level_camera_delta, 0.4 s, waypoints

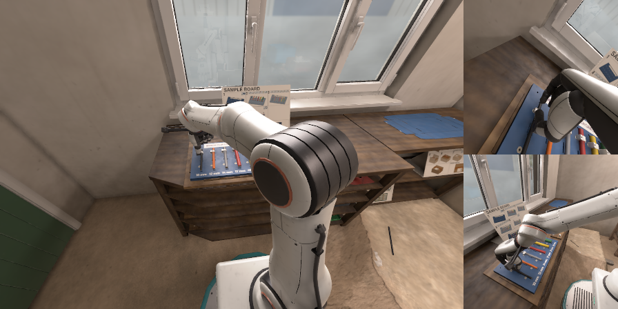R -164 512 603, 1 100 0, -12 0 99, 7, tips 25 47 154, 25 88 156, 9 62 104, -14 58 92, -30 55 84. Base. Head -7 42. Camera 578, 0 67 74, 100 0 0

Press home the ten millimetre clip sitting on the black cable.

R500500500500500500494t500504500i501495500m500500501r500499502l500500499 B500500500 E500500
